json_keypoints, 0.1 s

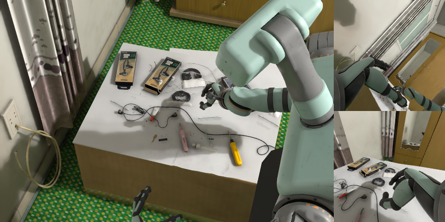R 485 -456 396, 64 9 -76, 13 -99 0, 13, tips 15 21 91, 15 57 91, 5 36 62. L 456 50 593, -44 -89 7, -89 44 -10, 81, tips 13 10 103, 18 -89 104, 3 -89 105. Camera 244 683 1711, 19 -62 -76, -96 -28 -1
{"right": {"points": [408.3, -466.5, 487.9, 482.8, -439.5, 396.2, 487.2, -472.1, 396.1], "thumb": [14.6, 21.5, 90.9], "index": [14.6, 57.4, 91.3], "middle": [5.3, 36.4, 62.4]}, "left": {"points": [509.2, 157.5, 584.8, 411.0, 72.2, 588.1, 500.9, 28.4, 598.6], "thumb": [12.7, 10.3, 103.3], "index": [17.8, -89.0, 104.3], "middle": [3.4, -89.5, 105.3]}}

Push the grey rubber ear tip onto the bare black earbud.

{"done": true}
